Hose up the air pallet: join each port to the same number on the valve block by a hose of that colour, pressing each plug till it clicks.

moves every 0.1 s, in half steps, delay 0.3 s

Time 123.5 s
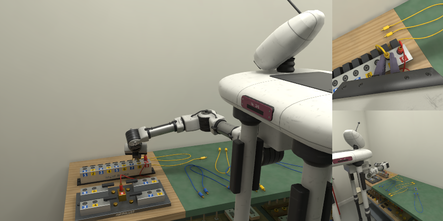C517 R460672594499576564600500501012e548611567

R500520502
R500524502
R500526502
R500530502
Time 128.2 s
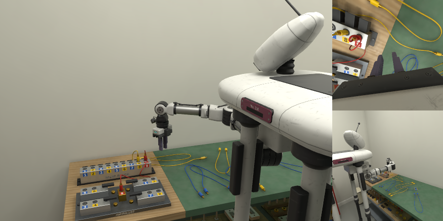C517 R495665603503600498561500579025e579609576

R541508523491472478500
R541510521493470478500
R541512521493470476500
R539512521493472476500e478488493
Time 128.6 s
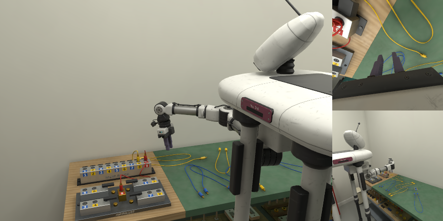C517 R504667608520598491542500591025e574609575

R539512521495472476500e480482493
R541510523497470476500e482482494
R539512521499470476500e486482494
R539512521501472476500e490488496
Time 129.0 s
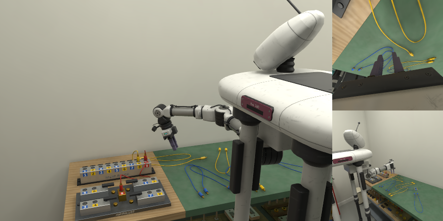C517 R512669613538592492521500598025e569608574

R539514521501472476500e496498498
R539514521503470476500
R539516519503470476500
R539518521505472476500
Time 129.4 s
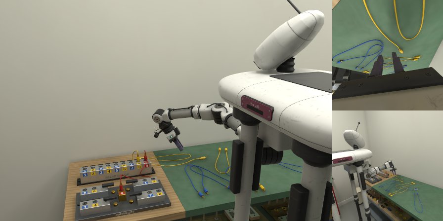C517 R521672617555584501499500600025e566604573

R541520523505472478500
R543526523506474482500e518496504
R547532521506482486500
R538530517504490492500
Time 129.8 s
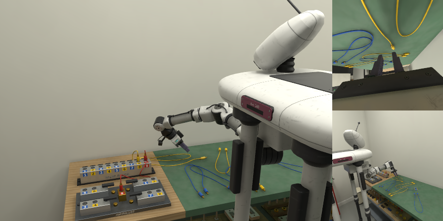C517 R530676622567572516477500597025e567605573

R524524511
R512512506
R506504500
hold
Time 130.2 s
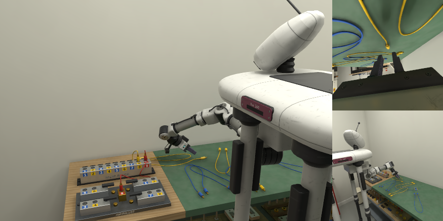C517 R539682626571564529463500593025e571605574

R500500500
hold
R504502504
R516506508
